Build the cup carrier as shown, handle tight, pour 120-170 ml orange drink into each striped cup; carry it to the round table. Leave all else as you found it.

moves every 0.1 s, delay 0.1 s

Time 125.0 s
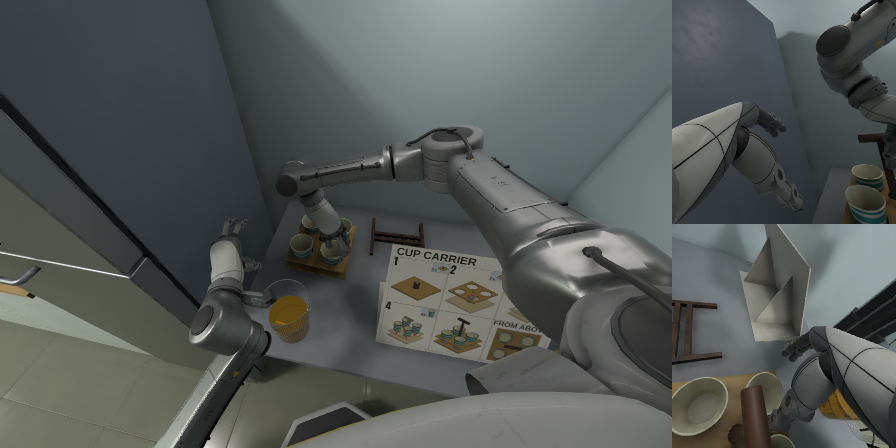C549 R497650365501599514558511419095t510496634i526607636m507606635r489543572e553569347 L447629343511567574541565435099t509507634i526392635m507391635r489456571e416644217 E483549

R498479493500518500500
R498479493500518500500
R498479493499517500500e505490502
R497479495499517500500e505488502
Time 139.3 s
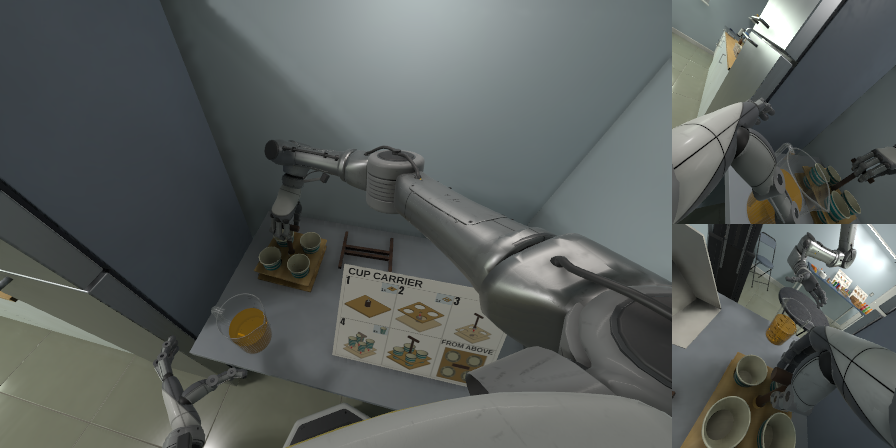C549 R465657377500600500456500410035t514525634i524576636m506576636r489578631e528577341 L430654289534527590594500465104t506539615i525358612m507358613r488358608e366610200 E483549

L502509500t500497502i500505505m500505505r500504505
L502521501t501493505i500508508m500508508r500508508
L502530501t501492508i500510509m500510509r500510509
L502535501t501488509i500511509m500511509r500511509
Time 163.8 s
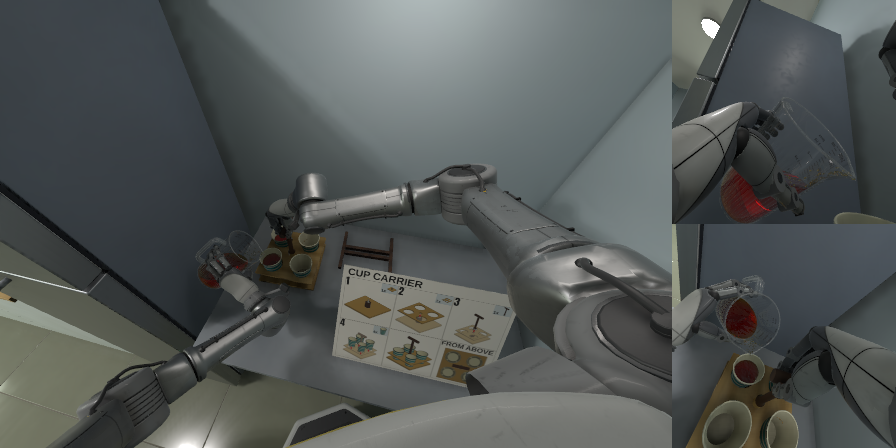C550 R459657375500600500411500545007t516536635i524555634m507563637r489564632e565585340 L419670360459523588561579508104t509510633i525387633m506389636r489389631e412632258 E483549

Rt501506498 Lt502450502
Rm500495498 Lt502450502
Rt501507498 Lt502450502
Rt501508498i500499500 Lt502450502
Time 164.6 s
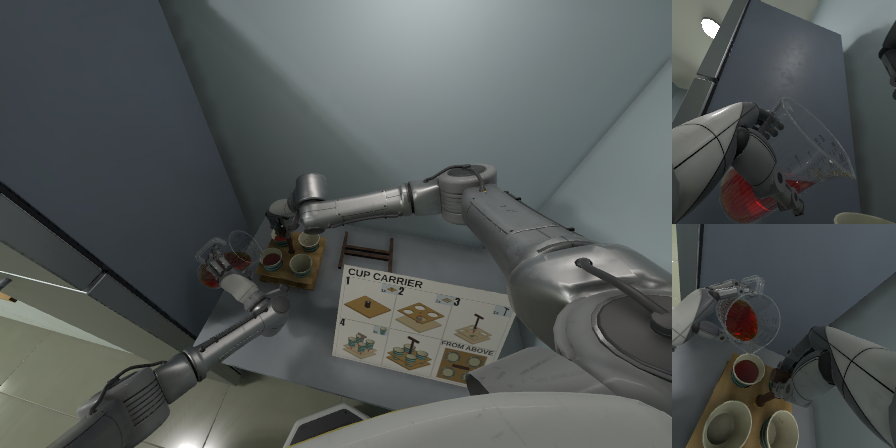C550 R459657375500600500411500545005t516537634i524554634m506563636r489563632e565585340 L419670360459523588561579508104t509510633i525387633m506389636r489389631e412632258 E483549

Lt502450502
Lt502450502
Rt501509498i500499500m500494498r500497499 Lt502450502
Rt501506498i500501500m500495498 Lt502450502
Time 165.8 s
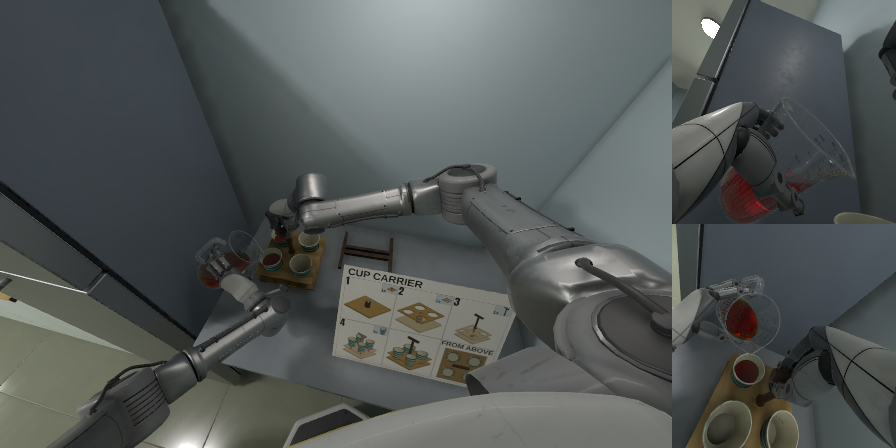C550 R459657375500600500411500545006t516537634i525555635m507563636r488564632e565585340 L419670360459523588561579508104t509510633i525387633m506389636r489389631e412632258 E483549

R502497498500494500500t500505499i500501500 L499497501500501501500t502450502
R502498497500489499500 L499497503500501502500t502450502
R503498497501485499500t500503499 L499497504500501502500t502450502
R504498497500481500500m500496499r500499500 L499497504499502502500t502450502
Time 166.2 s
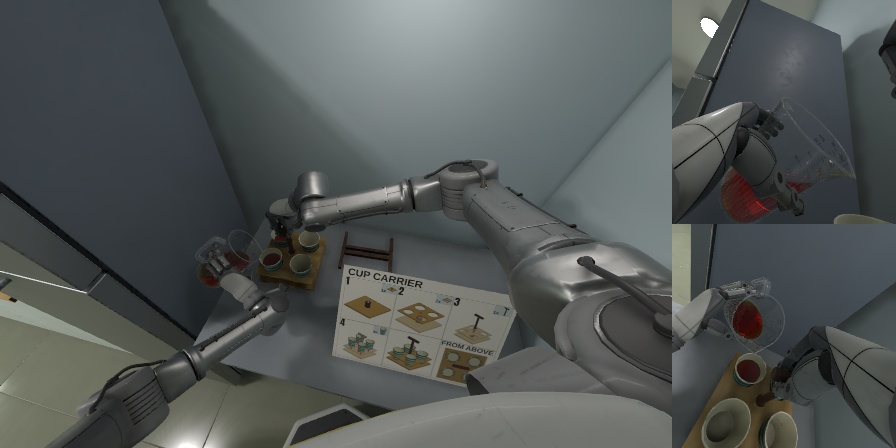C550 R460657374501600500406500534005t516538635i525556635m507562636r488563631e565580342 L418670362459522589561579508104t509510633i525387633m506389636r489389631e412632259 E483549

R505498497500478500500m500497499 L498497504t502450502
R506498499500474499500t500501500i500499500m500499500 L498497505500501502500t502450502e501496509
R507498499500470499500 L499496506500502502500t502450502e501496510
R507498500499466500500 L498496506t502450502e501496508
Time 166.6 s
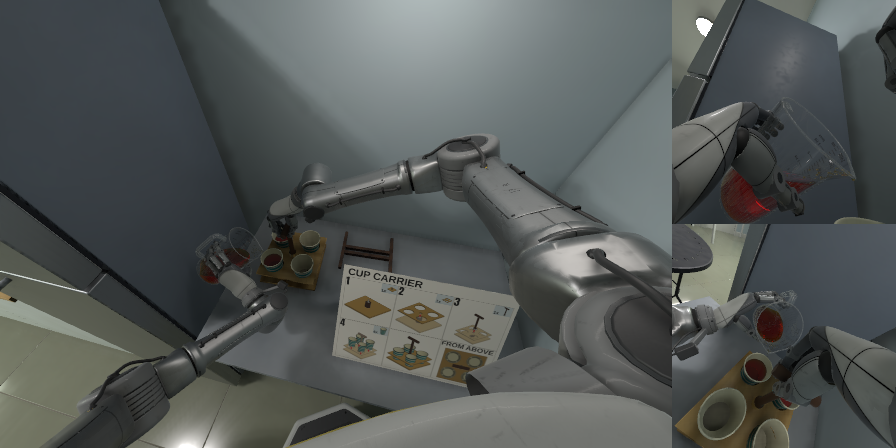C550 R461657374501600501400501505004t517539634i525559636m507560636r488563631e562571345 L418670364461522589560580506104t509510633i525387633m506389636r489389631e412631261 E483549

R507498499499464500500m500499500 L498497505499502502500t502450502e500498506
R507498499499463500500i499496499 L499497505499502502500t502450502e500498506
R505498499499464500500t501504499 L499496505500502502500t502450502
R504497498499467500500 L498496504t502450502
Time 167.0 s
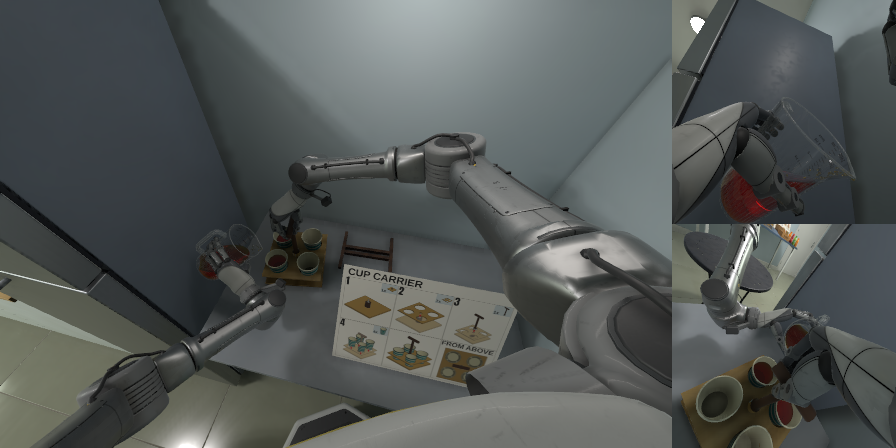C550 R464656375500600502410501456010t516534635i525561637m507559636r488562631e554573345 L417669367463522590559581504104t509510633i525387633m506389636r489389631e411630262 E483549

R504498499499471499500 L498497503499501501500t502450502
R503498500500475499500 L499497503499501502500t502450502
R502498499500479499500 L499497503500501502500t502450502
R502498499500482499500 L500497502t502450502
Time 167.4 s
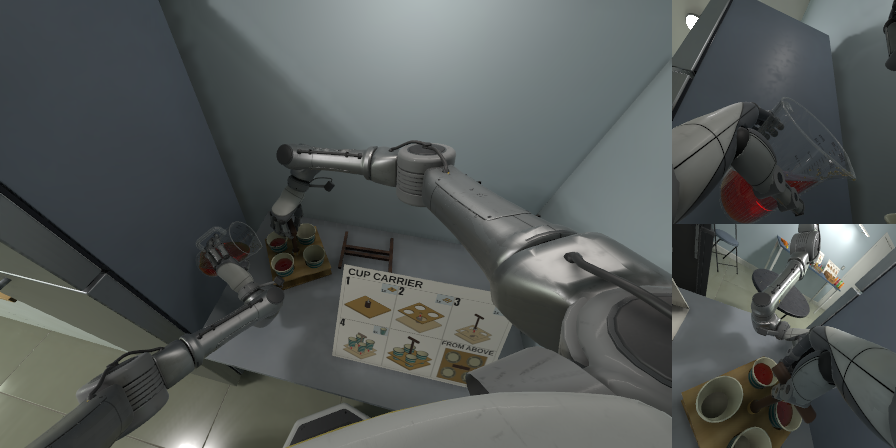C550 R465656376499600501436500423010t516534635i525562637m507559636r488562631e541576343 L416669370464522591558582503104t509510633i525387633m506389636r489389631e411629263 E483549

R503498499500486499500 L500497502500501501500t502450502
R503497498500491499500 Lt502450502
R502497497500495499500 Lt502450502
Lt502450502
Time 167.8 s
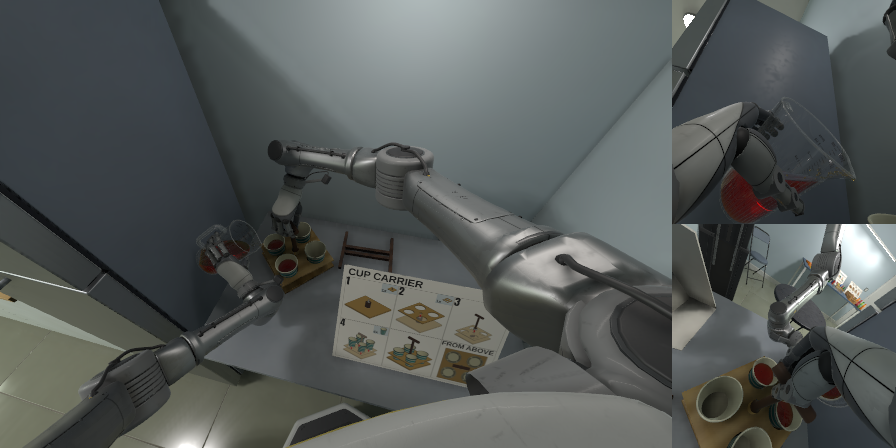C550 R466656377499600500453500412010t516534635i525562637m507559636r488562631e532576341 L416669371465522591557582503104t509510633i525387633m506389636r489389631e412628264 E483549

Lt502450502
Lt502450502
Lt502450502
Lt502450502
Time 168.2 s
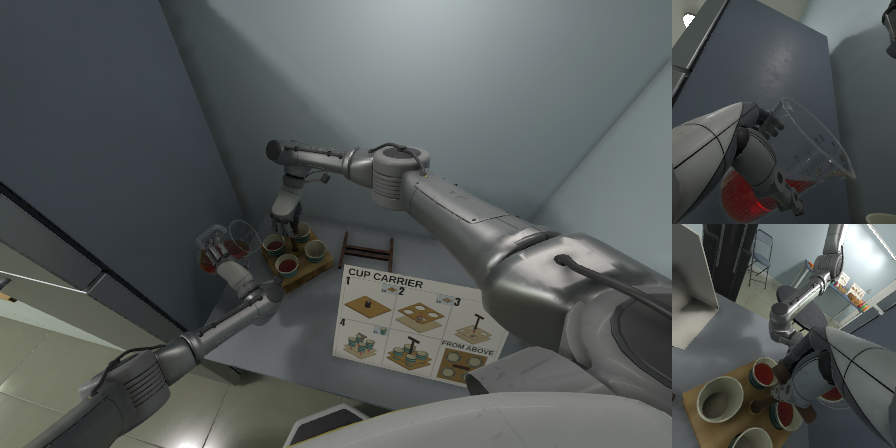C550 R466656376500600500454500411010t516534635i525561637m507559636r488562631e530576341 L416669371465522591557582503104t509510633i525387633m506389636r489389631e411628264 E483549

Lt502450502
Lt502450502
Lt502450502
Lt502450502
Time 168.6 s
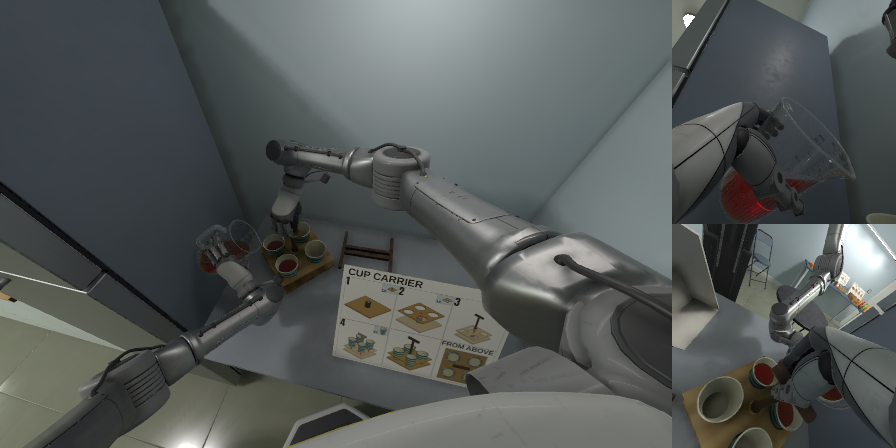C550 R466656376500600500454500411010t516534635i525561637m507559636r488562631e530576341 L416669371465522591557582503104t509510633i525387633m506389636r489389631e411628264 E483549

Lt502450502
Lt502450502
L502495503500502501500t502450502
L505492515499505501500t502450502
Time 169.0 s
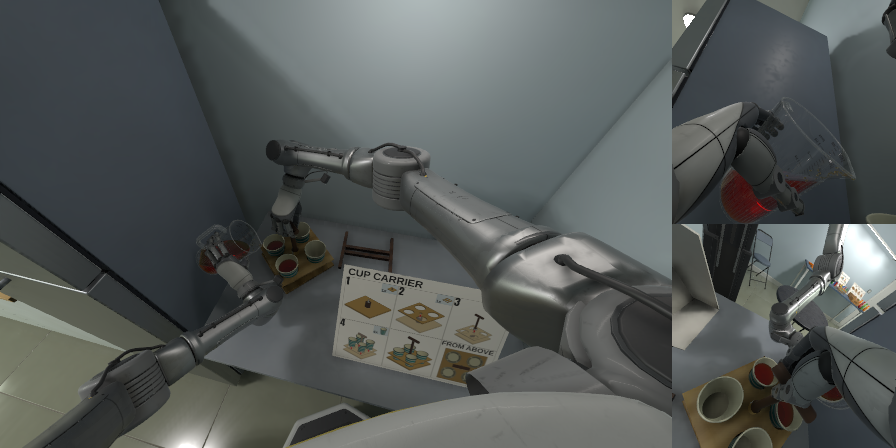C550 R466656376500600500454500411010t516534635i525561637m507559636r488562631e530576341 L416669371465522591557582503104t509510633i525387633m506389636r489389631e411628264 E483549

L508490524499506502500t502450502
L509490522499505504500t502450502
L507492514499504507500t502450502
L505493505499502509500t502450502
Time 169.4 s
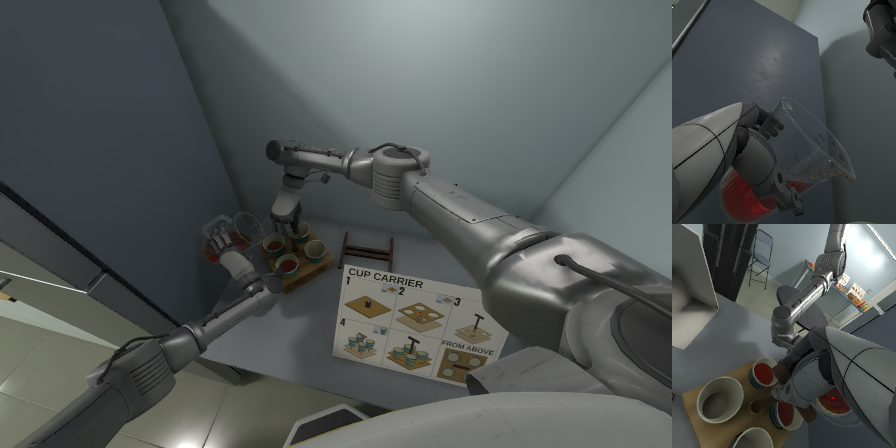C550 R466656376500600500454500411010t516534635i525561637m507559636r488562631e530576341 L418666379471522593556583498104t509510633i525387633m506389636r489389631e413626269 E483549

L503494499499500509500t502450502e505496508
L502494498499500508500t502450502e503496507
L503493499499501507500t502450502e501498505
L502494499499500505500t502450502e501498504
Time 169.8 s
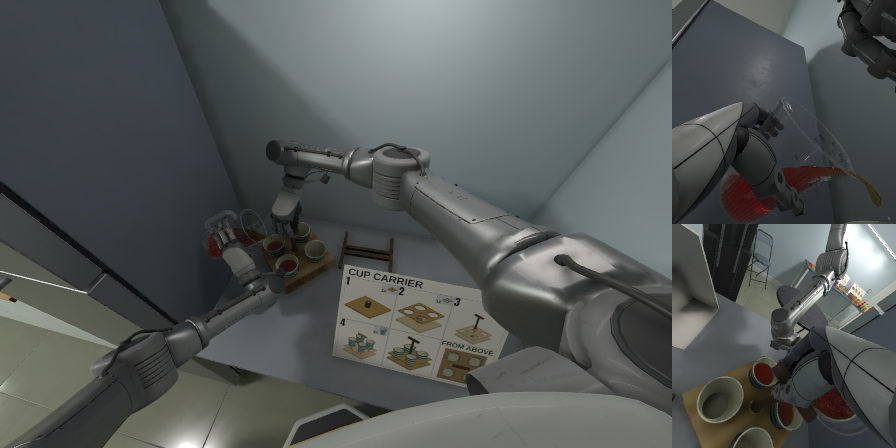C550 R466657376500600500454500411010t516534635i525561637m507559636r488562631e530576341 L420665381470519594546589496104t509510633i525387633m506389636r489389631e414625271 E483549

L502495498499500503500t502450502e501500504
L501496498t502450502
L501497498500500502500t502450502
Lt502450502
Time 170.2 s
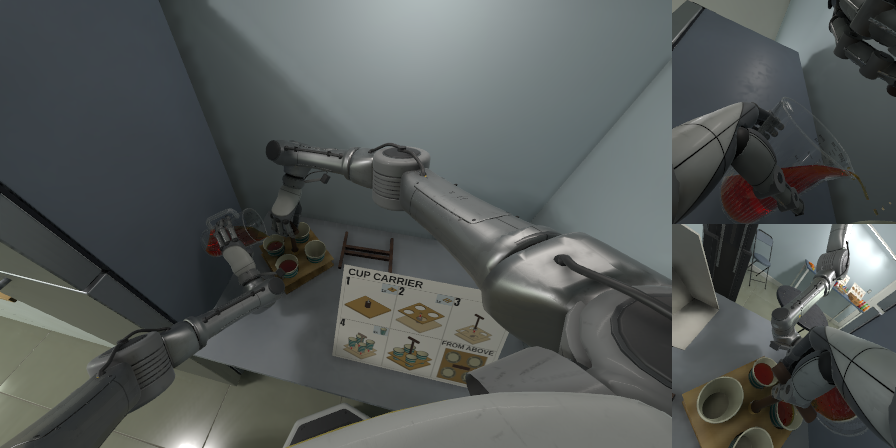C550 R466656376500600500454500411010t516534635i525561637m507559636r488562631e530576341 L420664381470519593542591495104t509510633i525387633m506389636r489389631e413624271 E483549

Lt502450502
L501496498t502450502
L500497498500500499500t502450502
L498501498501500493500t502450502
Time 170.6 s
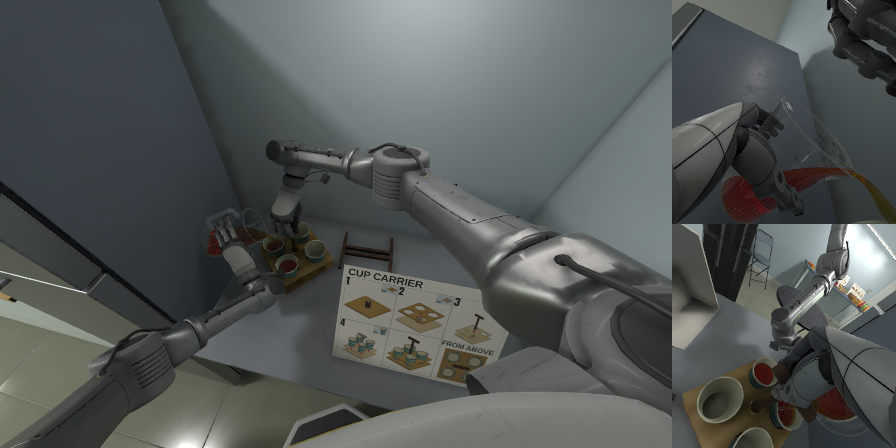C550 R466656376500600500454500411010t516534635i525561637m507559636r488562631e530576341 L420663381470519593541591495104t509510633i525387633m506389636r489389631e413624271 E483549

L497504498502500487500t502450502
L497504498502500484500t502450502
L498502498502500487500t502450502
L499500497501500494500t502450502
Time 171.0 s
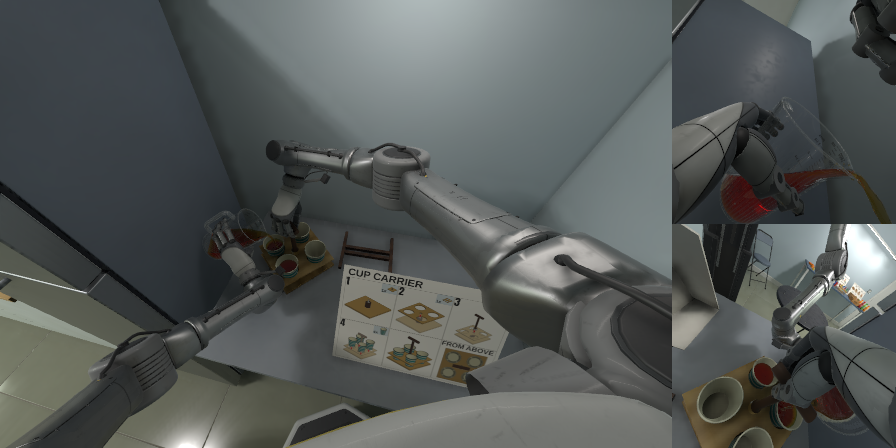C550 R466656376500600500454500411010t516534635i525561637m507559636r488562631e530576341 L419666381473522594556583497104t509510633i525387633m506389636r489389631e414625270 E483549

L500498498500500499500t502450502
Lt502450502
L501497498t502450502
Lt502450502
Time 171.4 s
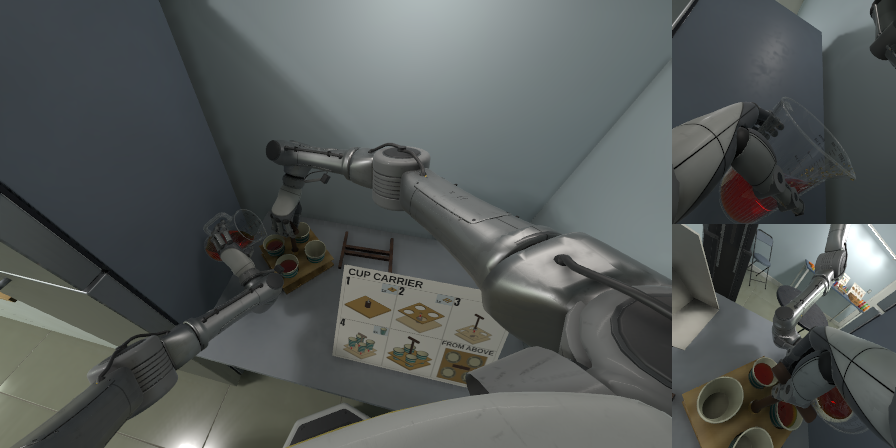C550 R466656376500600500454500411010t516534635i525561637m507559636r488562631e530576341 L419667381475523594561579497104t509510633i525387633m506389636r489389631e414626270 E483549

Lt502450502
Lt502450502
Lt502450502
Lt502450502
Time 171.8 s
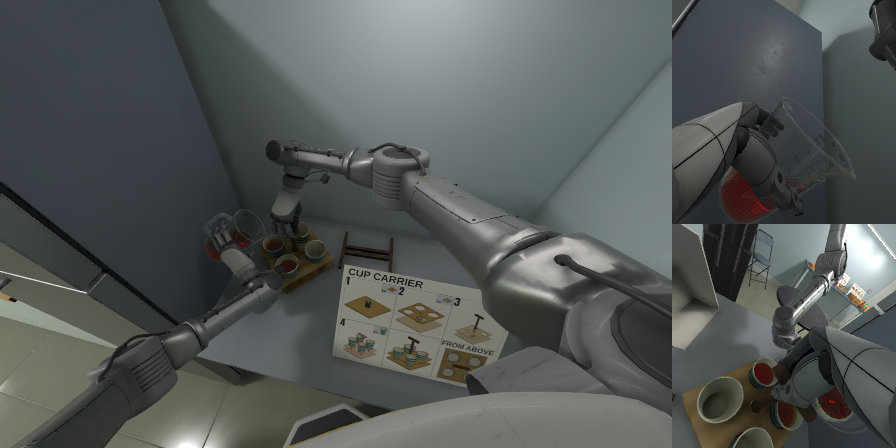C550 R466656376500600500454500411010t516534635i525561637m507559636r488562631e530576341 L419667381475523594561579497104t509510633i525387633m506389636r489389631e414626269 E483549

Lt502450502
Lt502450502
Lt502450502
Lt502450502
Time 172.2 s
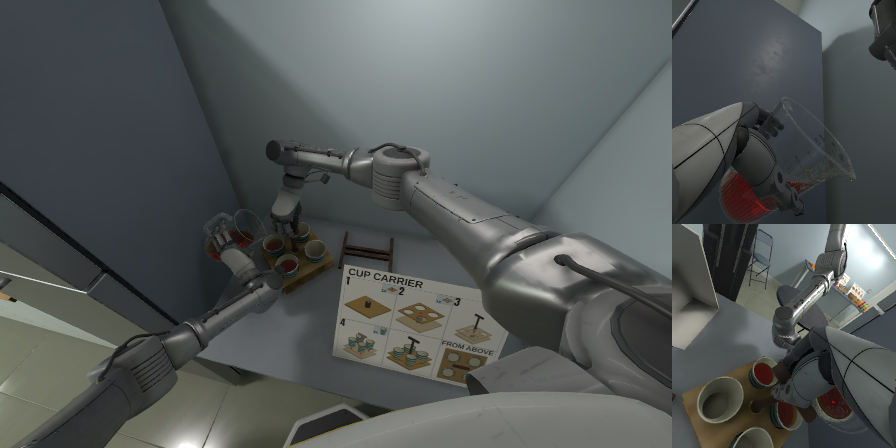C550 R466656376500600500454500411010t516534635i525561637m507559636r488562631e530576341 L419667381475523594561579497104t509510633i525387633m506389636r489389631e414626269 E483549

Lt502450502
Lt502450502
Lt502450502
Lt502450502
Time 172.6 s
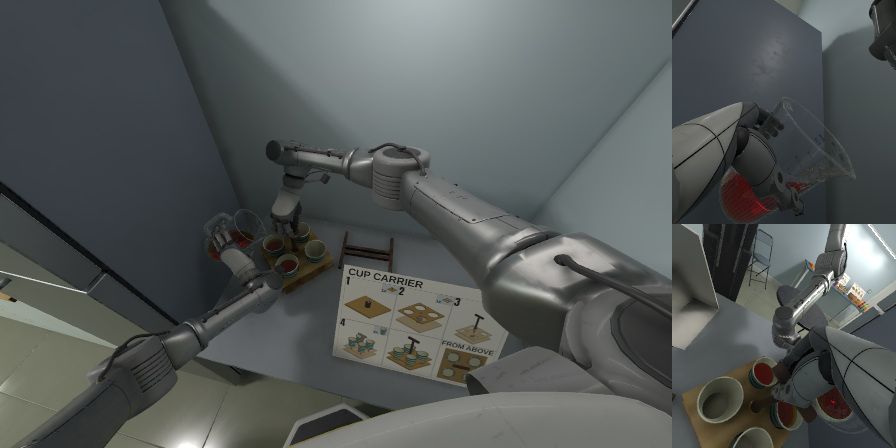C550 R466656376500600500454500411010t516534635i525561637m507559636r488562631e530576341 L419667381475523594561579497104t509510633i525387633m506389636r489389631e414626269 E483549

Lt502450502
Lt502450502
Lt502450502
Lt502450502
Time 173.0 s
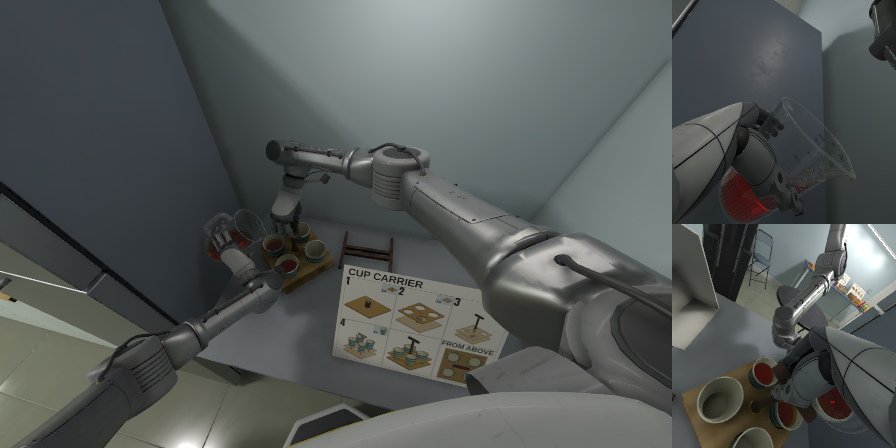C550 R466656376500600500454500411010t516534635i525561637m507559636r488562631e530576341 L419667381475523594561579497104t509510633i525387633m506389636r489389631e414626269 E483549

Lt502450502
Lt502450502
Lt502450502
Lt502450502
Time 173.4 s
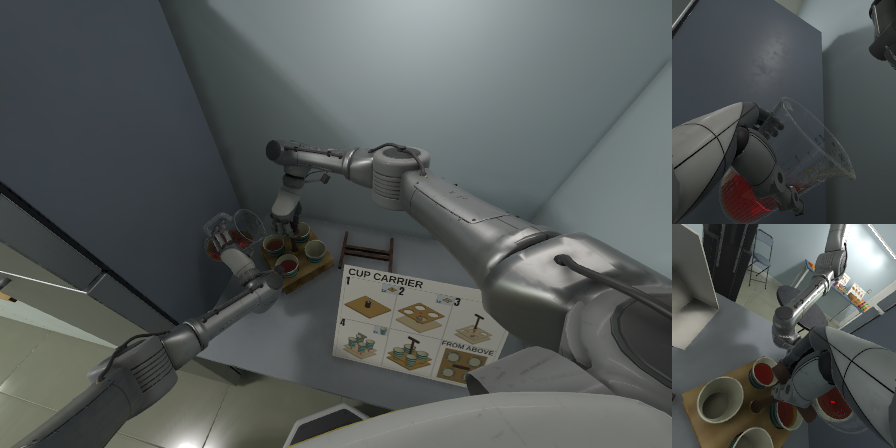C550 R466656376500600500454500411010t516534635i525561637m507559636r488562631e530576341 L419667381475523594561579497104t509510633i525387633m506389636r489389631e414626269 E483549

Lt502450502
Lt502450502
R502497498500504501500 L501497497t502450502
R501497498500511501500 L501497496t502450502
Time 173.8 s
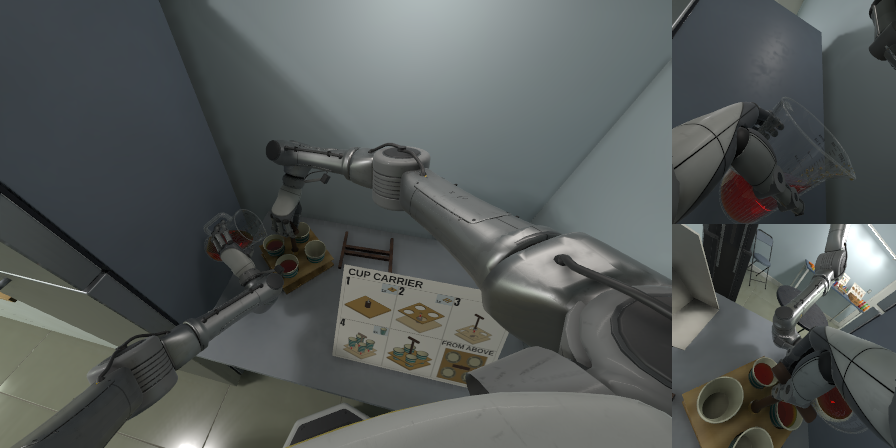C550 R466656376500600500454500411010t516534635i525561637m507559636r488562631e530576341 L419667381475523594561579497104t509510633i525387633m506389636r489389631e414626269 E483549

R502498498500518500500e520498505 L502496494500499501500t502450502
R502498499500525500500 L503495493t502450502
R502498499501529500500 L503495493500499502500t502450502e500498502
R502498498501529500500i500498499 L502496493t502450502e500498503
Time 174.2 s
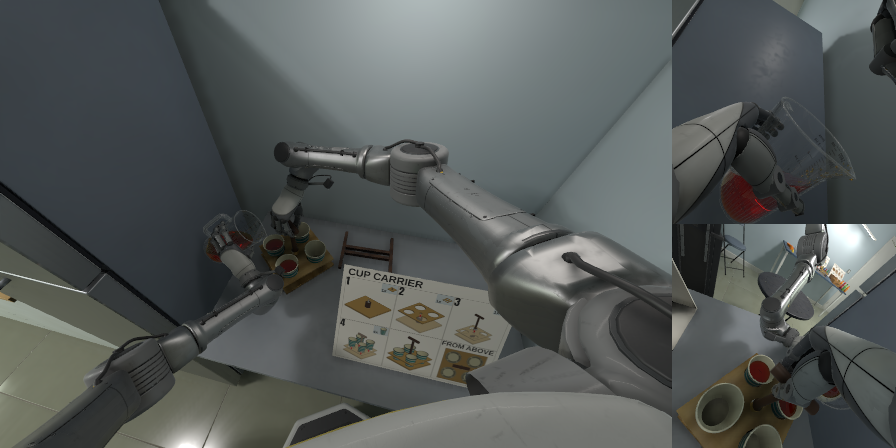C550 R465656377500600500433500426007t516536635i525559636m507559636r488562631e541575343 L419666379474523594561579498104t509510633i525387633m506389636r489389631e413626268 E483549

R502498497500526501500 L502496492t502450502
R501498497500523501500 L502496491499499501500t502450502
R499499497500521501500 L502495491t502450502
R498499496500519501500 L502495490500499502500t502450502
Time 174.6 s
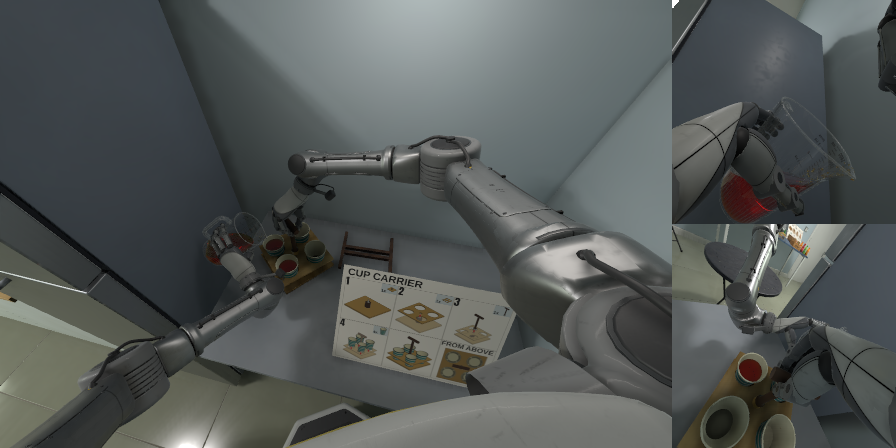C550 R465656377501600501408501460008t516536635i525557635m507562637r488563632e556573345 L420665376472523593560580498104t509510633i525387633m506389636r489389631e410627266 E483549

R498499496501518501500e509492502 L502496490500499502500t502450502
R497499497501518500500e505490502 L502497490500498502500t502450502
R496499497501520500500 L503497490t502450502
R495499497501523500500 L503497490500499502500t502450502
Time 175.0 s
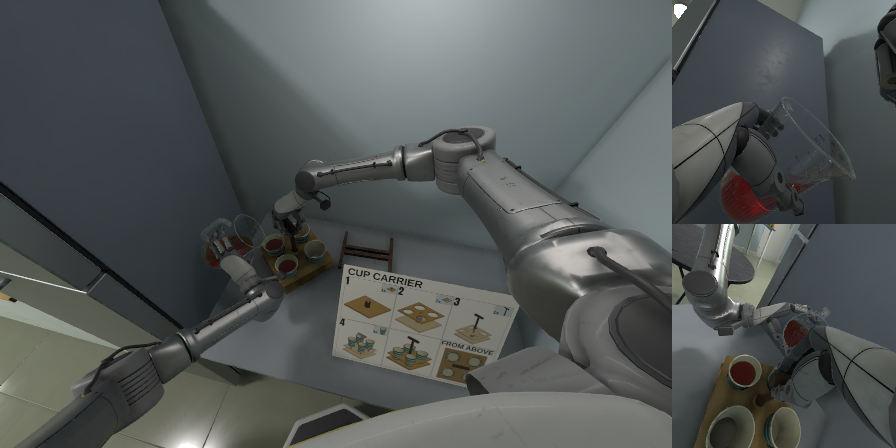C550 R464656376501600500402501483012t515532636i525557635m507562637r488565632e559569346 L420665373470523593559581499104t509510633i525387633m506389636r489389631e409627265 E483549

R495498497500526500500t502509498m499497498 L502497490500499502500t502450502
R494499497500529501500t503511498i500499500m499496498 L501498490t502450502
R494499497501531501500t503511498 L502499490500498501500t502450502
R495498498501533501500t503513497i499498499m499495498r500496498 L503498490t502450502
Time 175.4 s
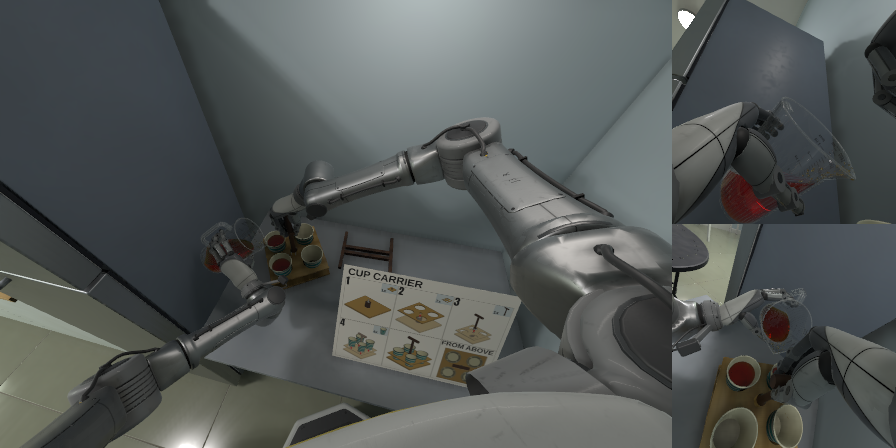C550 R462656376501600499402501519012t515531636i525557635m507562636r488566633e562568346 L421665369468523592558581500104t509510633i525387633m506389636r489389631e408628262 E483549

R495498501502534500500t503514497i499497499 L504498490500499502500t502450502
R495498502502534500500t503512497i499498499 L502499489500499502500t502450502
R495498501501534500500t503512497 L502500490500499502500t502450502e502501501
R496498501501534499500r501497499 L502501490500498502500t502450502e503501502
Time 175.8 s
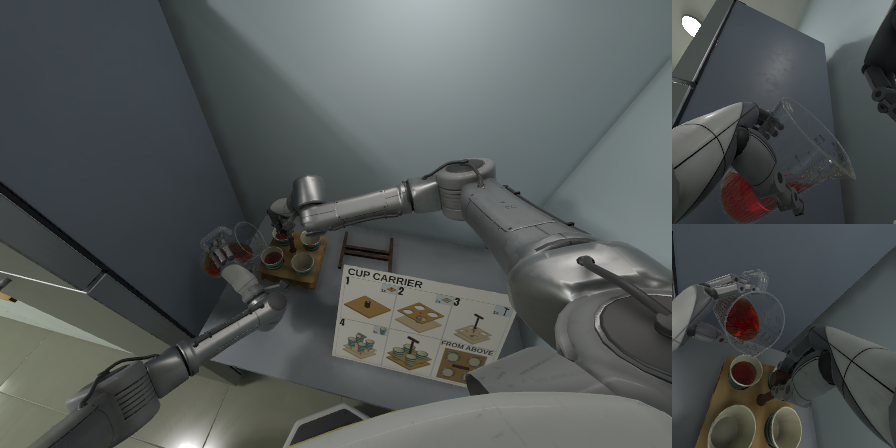C550 R459656376500600500421501562008t516534635i524554634m506563637r488566632e564585340 L422665365466522591557582501104t509510633i525387633m506389636r489389631e408630260 E483549

R496498502501533499500t502510497 L502500491t502450502
R497498503501532499500m500493497e472515494 L503501491t502450502
R498498502501531499500t503511497i500499500r500496498 L502500492500499501500t502450502
R499498502500529499500t503512497m500491496r500495498 L502500492t502450502
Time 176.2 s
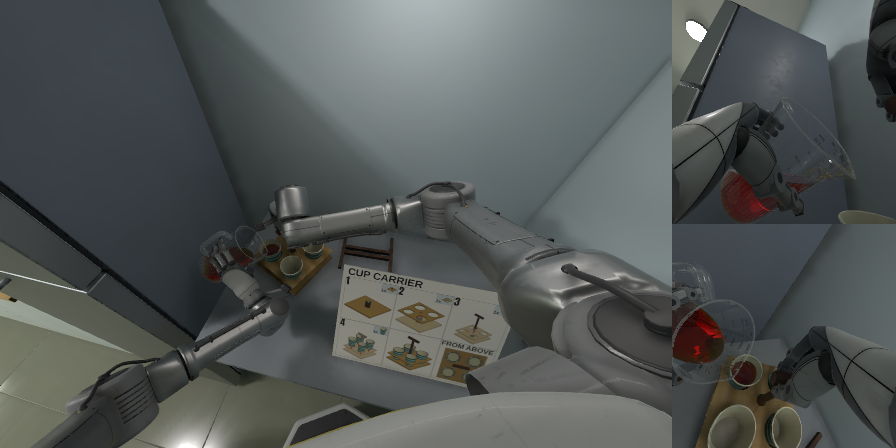C550 R458656377500600500458500591008t516535635i524554634m506563637r489566632e556594337 L423666362464522591557582502104t509510633i525387633m506389636r489389631e408630259 E483549

R500498501500525499500t503514496i500498499 L502499493500499502500t502450502
R500498501500522498500r500496499 L502499493t502450502
R500497500500519498500t503513497e477502496 L503499494t502450502
R501497500500515499500 L502499494500499501500t502450502
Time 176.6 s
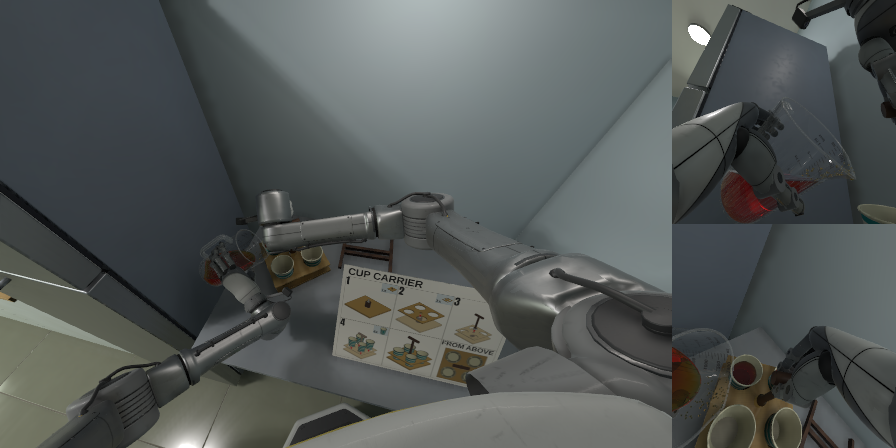C550 R457656379500600500494500600006t516536634i524553634m507563636r489566632e546599334 L423667360463522590556583503104t509510633i525387633m506389636r489389631e409631257 E483549

R502497500500511499500t503513496i500498499m499491496r500495498 L502499495t502450502
R502497500500508499500t503512496 L502499495t502450502
R502497500500505499500t503511497i500499500m499493497 Lt502450502
Rm499492496r501496499 Lt502450502
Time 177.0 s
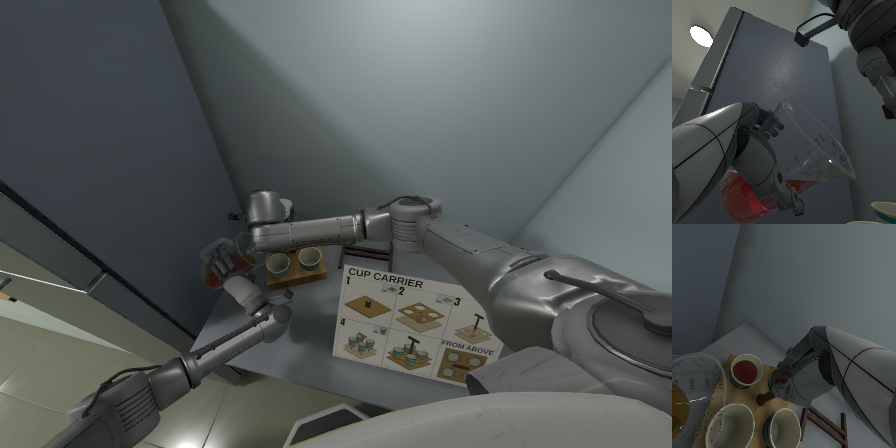C550 R457657379501600500511500599004t516537634i524553633m507562636r488566632e541599333 L424668358462522590556583503104t509510633i525387633m506389636r489389631e409632256 E483549

R501497498t503511497i499498499m499492496 Lt502450502
Ri499498499m499492497 Lt502450502
Rt503510497m499493497 Lt502450502
Rt503510498i500499500r500495498 Lt502450502
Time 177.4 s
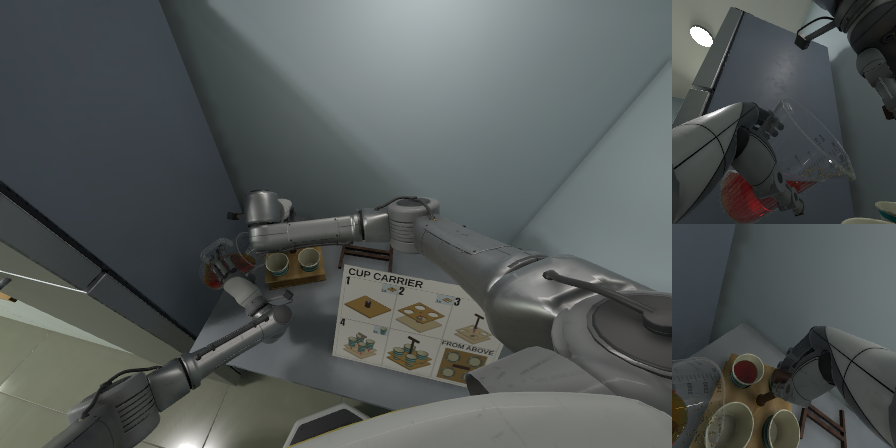C550 R457657379501600500513500599004t516537634i524553634m507562636r489566632e541600333 L424668358462522590556583503104t509510633i525387633m506389636r489389631e409632256 E483549

Rt503510498 Lt502450502
Rt503509498 Lt502450502
Rt503508498i500499500m499494498r500497499 Lt502450502
Rt502507498i500501500 Lt502450502
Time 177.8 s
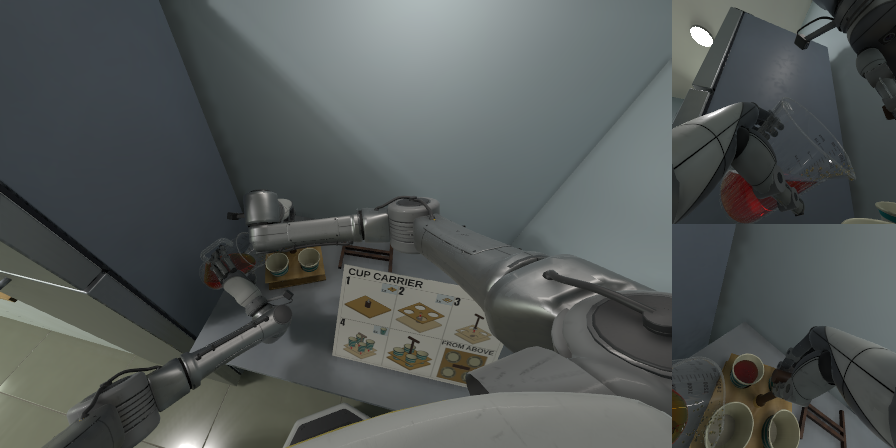C550 R457656379501600500513500599005t516537635i524554634m507562636r488566632e541599333 L424668358462522590556583504104t509510633i525387633m506389636r489389631e409632256 E483549

Rt502505499i500502501m499495498 Lt502450502
Rt502504499m500495498r501497499 Lt502450502
Rt501504499m500496498 Lt502450502
Rt501504499i500501500r500498499 Lt502450502
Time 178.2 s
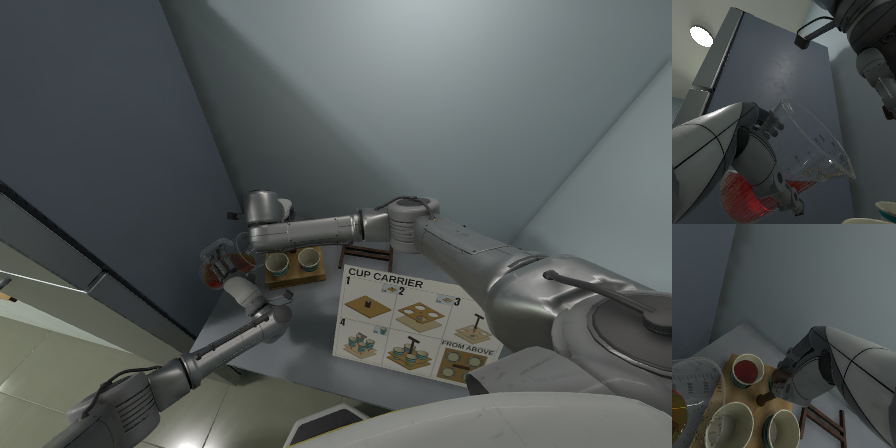C550 R457656379501600500513500599007t516536635i524556635m506562636r488566632e541599333 L424668358462522590556583504104t509510633i525387633m506389636r489389631e409632256 E483549

Rt501503499r500498499 L502498498499499502500t502450502
L503499498499499505500t502450502
L504499498498500507500t502450502
Rt501505499i500499500m499495498 L504497499498500508500t502450502
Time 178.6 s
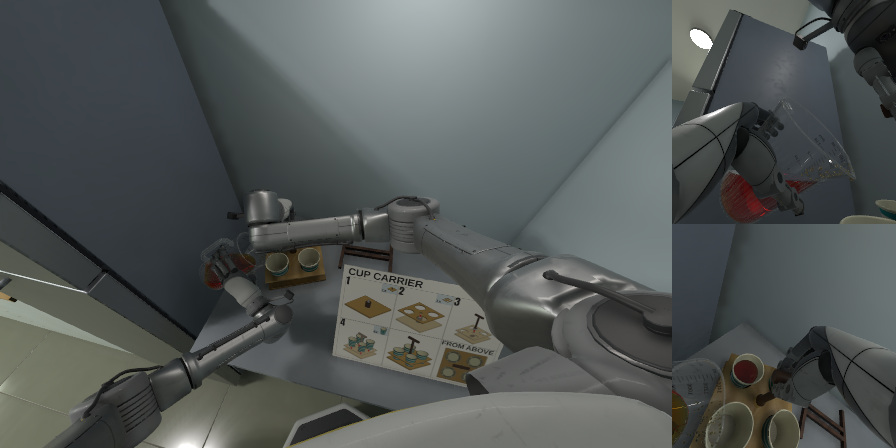C550 R457656379501600500513500599007t516536635i524557635m507562636r488566632e541599333 L424668357461521589553585503104t509510633i525387633m506389636r489389631e410632257 E483549

Rt501508498i500497499m499494498r500497499 L503496499498500509500t502450502
L503494499498500508500t502450502
Rm500495498 L503493499498500507500t502450502
Rt501507499 L503493499499500506500t502450502
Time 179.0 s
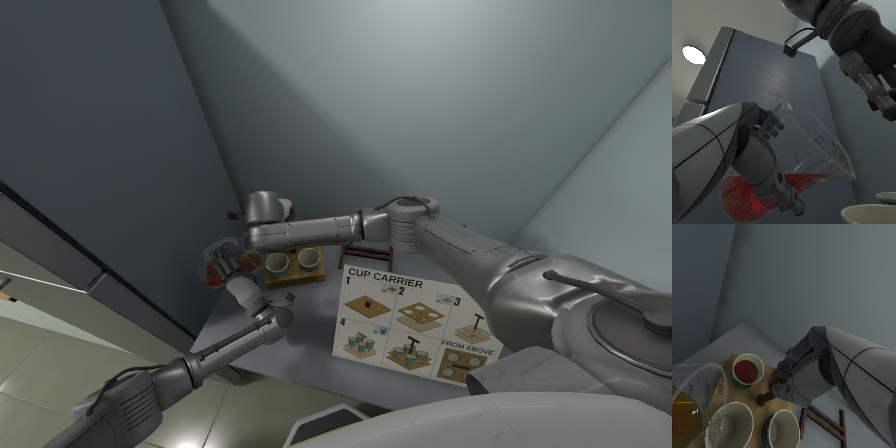C550 R457656379501600500513500599006t516537635i525554634m506562636r488566632e541599333 L425667358458519589543590501104t509510633i525387633m506389636r489389631e410632257 E483549

Rt501506499i500501501 L502495499499500505500t502450502e500497506
Rr500498499 L502496499t502450502e500497506
Rt501505499i500502501 L501496499499500502500t502450502
Rt501504499i500501500 Lt502450502
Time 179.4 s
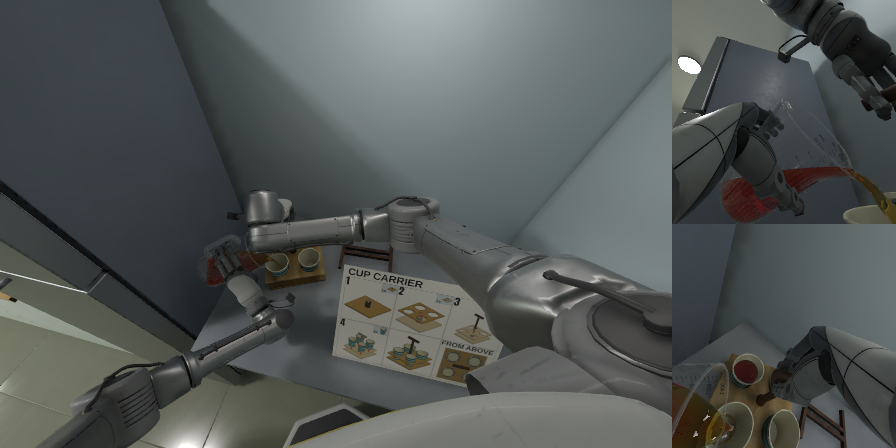C550 R457657379501600500513500599006t516536635i525556635m507562636r488566632e541600333 L426666358457518588538592499104t509510633i525387633m506389636r489389631e409631258 E483549

Rm499496498 L501497498500500502500t502450502
Rt501503499r501498499 Lt502450502
L502497499t502450502
Rr500499499 Lt502450502
